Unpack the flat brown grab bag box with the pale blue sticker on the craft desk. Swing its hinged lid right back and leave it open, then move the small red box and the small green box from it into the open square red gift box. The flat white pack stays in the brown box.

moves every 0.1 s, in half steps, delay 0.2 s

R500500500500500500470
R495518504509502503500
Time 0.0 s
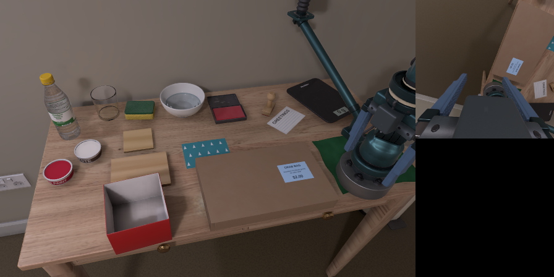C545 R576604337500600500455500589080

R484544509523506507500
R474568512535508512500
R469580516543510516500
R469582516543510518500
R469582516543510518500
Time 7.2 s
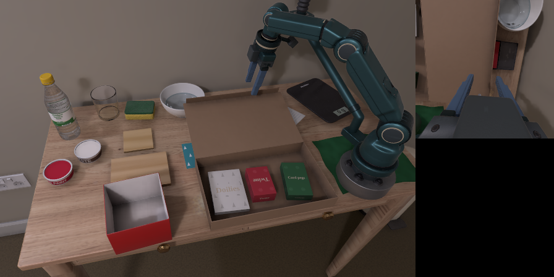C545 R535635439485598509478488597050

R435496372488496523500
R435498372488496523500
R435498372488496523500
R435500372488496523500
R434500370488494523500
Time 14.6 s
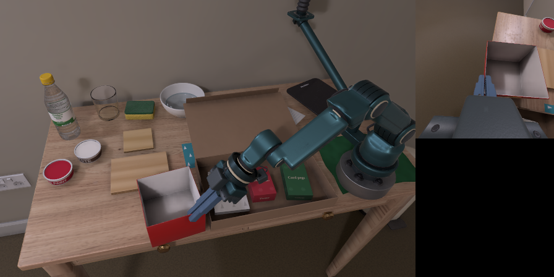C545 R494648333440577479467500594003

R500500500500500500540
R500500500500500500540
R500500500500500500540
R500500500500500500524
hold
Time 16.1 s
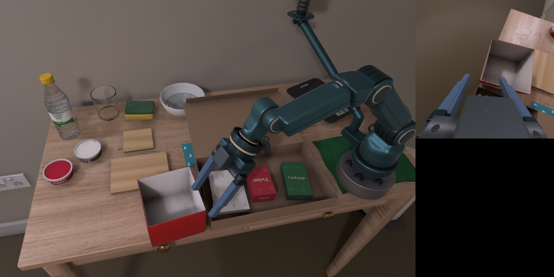C545 R501639339453583470447501585066

R554508538502452499500
R554512538500452500500
R554516538500452500500
R552518538501454502500
R552520540501454502500
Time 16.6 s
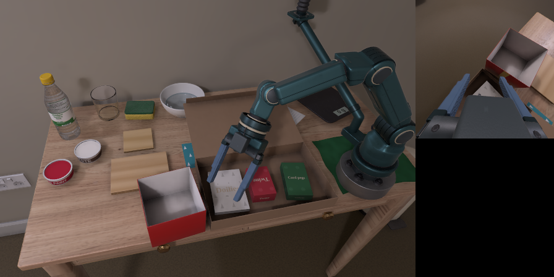C545 R512640347466583456422501562066

R554520540500454500500
R554522540500452500500
R554522538500452500500
R552524540500452500500
R552524540502454499500
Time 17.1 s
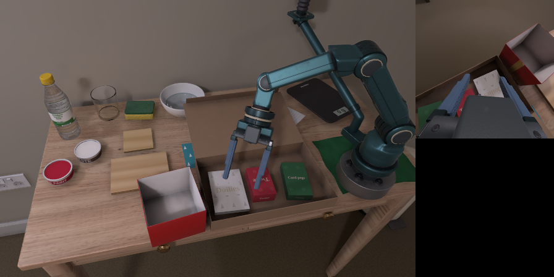C545 R524645355482583447405500532066

R553524542502454499500
R552524540502454499500
R553524542500454500500
R544520534500462500500
R528512523500476500500
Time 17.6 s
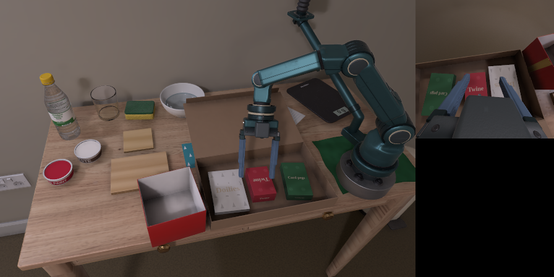C545 R535650364500583444400500499066

hold
hold
hold
hold
R499530498500500500508
R498558501
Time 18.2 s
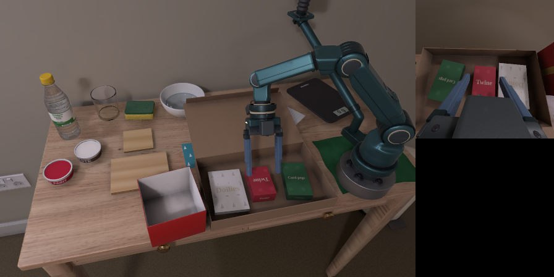C545 R539652368508583444401500485066

R500572500
R498562501502500499500
R500540500
hold
hold
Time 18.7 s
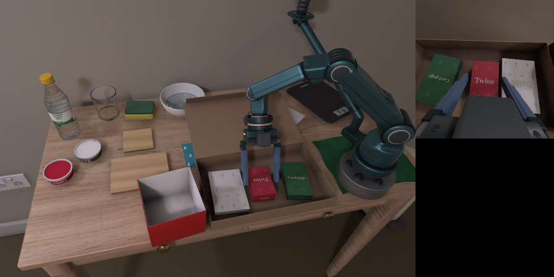C545 R539662368509583444401500485074

hold
hold
R500500500500500500497
R500500500500500500496
hold
R500500500500500500497
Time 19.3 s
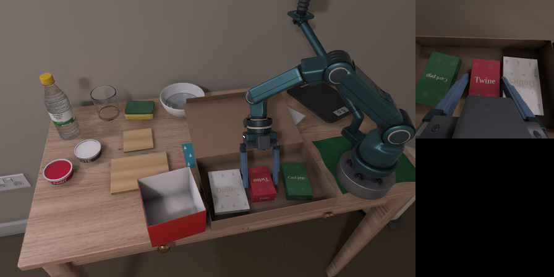C545 R539664368509583445401500485070

hold
R500500500500500500497
hold
R500500500500500500497
hold
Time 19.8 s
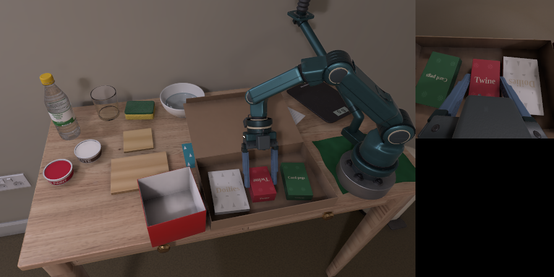C545 R539664368509583445401500485064

R500500500500500500497
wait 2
R498486501
R498460501
R493434498498506501500
R486420494498518501500
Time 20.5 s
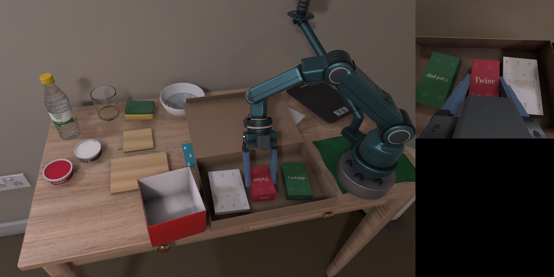C545 R539663368508583445401500485060

R473420487496530501500
R459426483496540501500
R447434479496546501500
R440440477497548503500
R437446474497548503500
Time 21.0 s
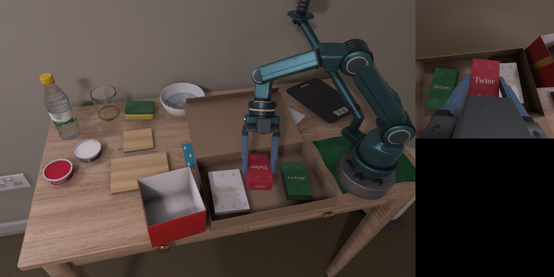C545 R534647366498582443400499502060

R433450473497548503500
R430458472494548502500
R426466471494550502500
R422476472494550502500
R420486471497548503500
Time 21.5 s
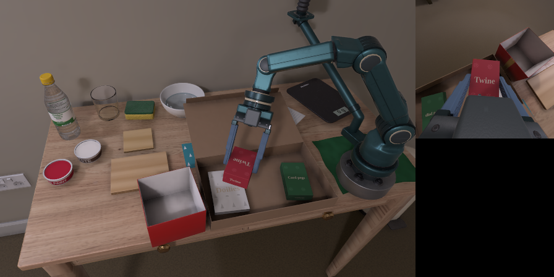C545 R520637360477581446407498537060

R420494471497548503500
R419498469497548503500
R419500469497550503500
R420500471495550504500
R420500471495550504500
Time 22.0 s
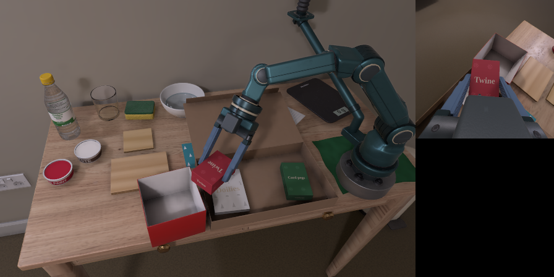C545 R504634354458579456426498567060

R420500473495548504500
R425500473497546503500
R430498476497544503500
R437498478497540503500
R455500485496528501500
